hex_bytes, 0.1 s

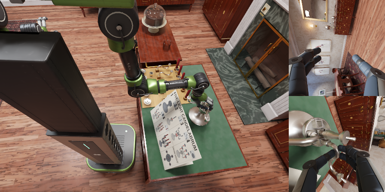R 427 826 435, 68 66 -30, 64 -74 -18, 4, tips 0 -11 145, 12 10 146, -12 11 146. L -610 584 884, -22 18 96, 3 98 -17, 80, tips 0 49 146, 12 -48 147, -12 -48 147. Base. Camera 1817, 2 85 53, 100 -2 0

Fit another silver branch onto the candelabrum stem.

800800800800800800FFF8008008008008008008008008008008008008008008005DB800800800800800800800800800800800800
